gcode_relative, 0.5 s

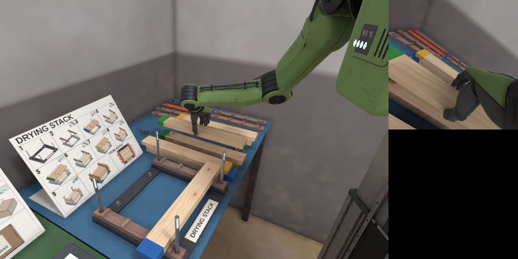R 339 -533 115, -3 -5 -100, -48 -87 6, 52, tips 15 13 124, 24 79 125, 6 79 125, -11 43 56. Base. Camera 385 340 609, -2 -87 -50, -100 1 3

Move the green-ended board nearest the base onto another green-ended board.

G91 G1 X1.3 Y1.8 Z-43.3 A2.4 B-1.5 C-0.1 S37.2
